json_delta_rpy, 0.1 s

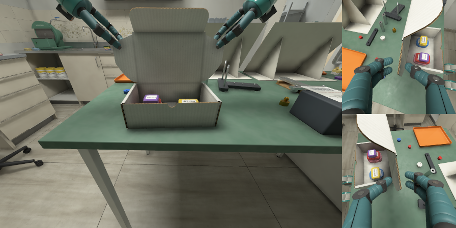R 624 -147 191, 16 65 -74, 99 -15 8, 28, tips 0 -24 146, 12 21 146, -12 21 146. L 613 157 190, 20 -64 -75, -97 -22 -7, 26, tips 0 21 145, 12 -21 147, -12 -22 146. Base. Head 0 32. Camera 198 0 201, 85 0 -52, 0 -100 0

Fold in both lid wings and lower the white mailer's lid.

{"right": {"position": {"x": -0.5, "y": 2.4, "z": -2.4}, "grip": 0.15, "thumb": {"thumb_x": 0.0, "thumb_y": 1.5, "thumb_z": 0.3}, "index": {"index_x": 0.0, "index_y": -1.9, "index_z": 0.0}, "middle": {"middle_x": 0.0, "middle_y": -1.2, "middle_z": 0.0}}, "left": {"position": {"x": 0.0, "y": -2.2, "z": -3.1}, "grip": 0.14, "thumb": {"thumb_x": 0.0, "thumb_y": -2.0, "thumb_z": 0.0}, "index": {"index_x": 0.0, "index_y": 1.5, "index_z": 0.0}, "middle": {"middle_x": 0.0, "middle_y": 1.1, "middle_z": 0.0}}}
